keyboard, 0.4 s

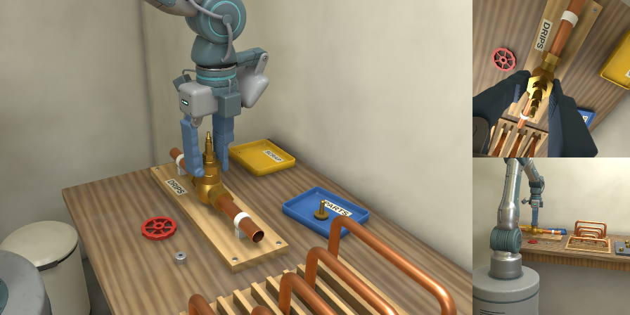R -30 369 696, 1 100 0, 79 0 62, 37. Camera 458, 0 46 89, 100 0 0

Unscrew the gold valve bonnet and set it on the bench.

> a16 w5 q50 x37
